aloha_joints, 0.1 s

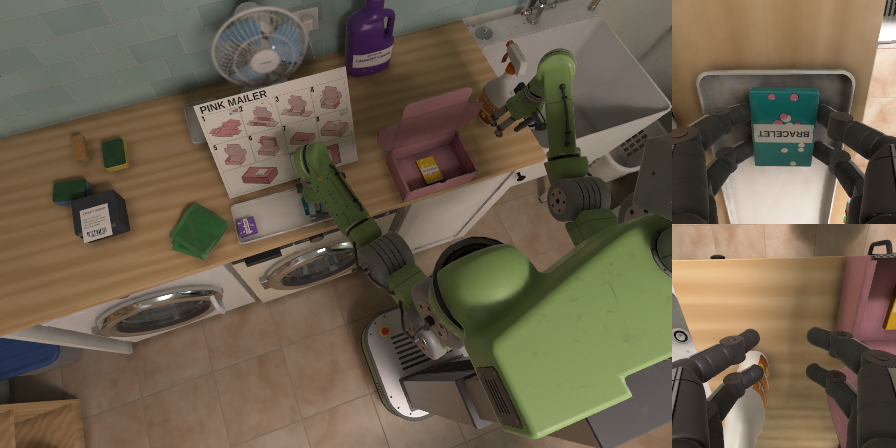R joints 13 -13 80 46 53 -137 -51, 520 -296 1051, 9 0 -100, 1 100 0, 40, tips 18 -28 146, 18 28 147, -18 28 147, -18 -28 147. L joints 13 -5 68 30 36 -112 20, 527 297 923, 0 0 -100, -100 7 0, 50, tips 18 33 146, 18 -34 147, -18 -33 146, -18 33 146. Torso joints 830. Base. Camera 45 429 2021, 34 -14 -93, -34 -94 2
[0.218, -0.095, 1.182, 0.515, 0.634, -1.954, 0.350, 0.40, 0.018, 0.033, 0.146, 0.018, -0.034, 0.147, -0.018, -0.033, 0.146, -0.018, 0.033, 0.146, 0.234, -0.224, 1.392, 0.796, 0.931, -2.398, -0.884, 0.31, 0.018, -0.028, 0.146, 0.018, 0.028, 0.147, -0.018, 0.028, 0.147, -0.018, -0.028, 0.147, 0.830, 0.000, 0.000, 0.000]

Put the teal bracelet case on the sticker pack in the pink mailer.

[0.211, -0.121, 1.274, 0.510, 0.680, -2.040, 0.394, 0.28, 0.018, 0.021, 0.144, 0.018, -0.016, 0.143, -0.018, -0.017, 0.143, -0.018, 0.017, 0.143, 0.235, -0.225, 1.393, 0.796, 0.931, -2.398, -0.884, 0.31, 0.018, -0.028, 0.146, 0.018, 0.028, 0.147, -0.018, 0.028, 0.147, -0.018, -0.028, 0.146, 0.830, 0.000, 0.000, 0.000]
